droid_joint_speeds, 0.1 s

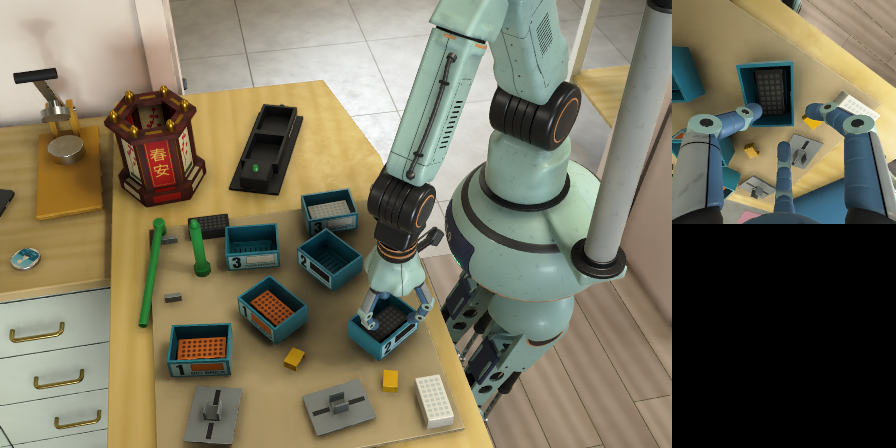R joints -38 19 128 -8 31 -45, 290 227 112, 0 -3 -100, -1 100 -3, 57, tips 0 -37 147, 31 18 147, -31 18 147. Torso joints 316. Base. Camera 524 940 1046, -14 -70 -70, -98 19 1

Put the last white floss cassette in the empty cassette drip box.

[-0.54, 0.23, -0.16, -0.07, -0.08, 0.61, 0.60, 0.000, 0.000, 0.000, 0.000, 0.000, 0.000, 0.000, 0.000, 0.000, 0.000, 0.000, 0.000, 0.00]
